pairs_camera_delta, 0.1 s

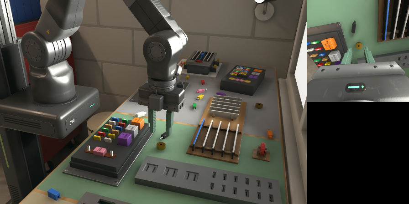R 20 74 783, -1 90 43, 92 18 -36, 35. Base. Camera 466, 0 -90 -43

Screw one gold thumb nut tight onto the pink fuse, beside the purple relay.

position x=+3 y=+14 z=+9 rotation rx=+0.0 ry=+0.3 rz=-0.2
